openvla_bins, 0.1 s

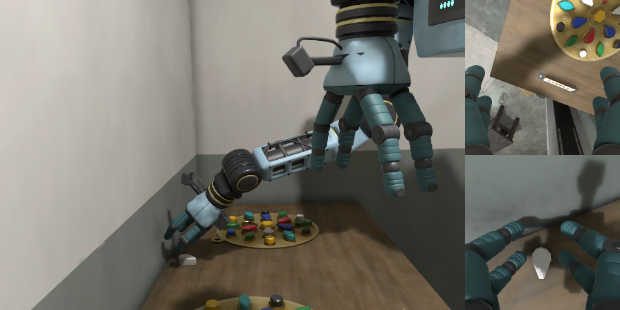R -114 183 896, -60 69 42, 44 -15 88, 36, tips 19 -26 131, 19 26 131, -19 26 131, -19 -26 131. L 141 14 428, 4 99 16, -33 -13 93, 112, tips 19 66 131, 19 -66 131, -19 -66 131, -19 66 131. Base. Camera 374, -4 -99 -15

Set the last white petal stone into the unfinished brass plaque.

128 133 129 128 128 128 82 128 128 128 128 128 128 128 128 128 128 128 128 128 128 128 128 128 128 255 128 128 128 128 128 128 128 128 128 128 128 128 128 128 128
